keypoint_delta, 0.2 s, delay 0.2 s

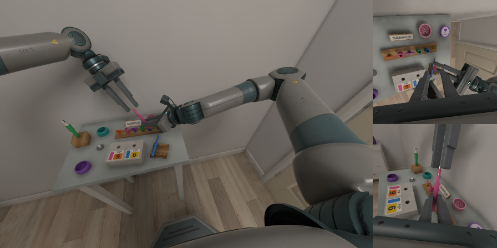R -190 418 410, -82 50 28, 33 0 94, 12. L -237 334 426, 47 87 -16, 87 -42 27, 32. Base. Camera 531, 0 72 69, 100 0 0

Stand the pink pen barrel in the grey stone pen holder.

R500500500504500512496500489 L526546491 B500500500
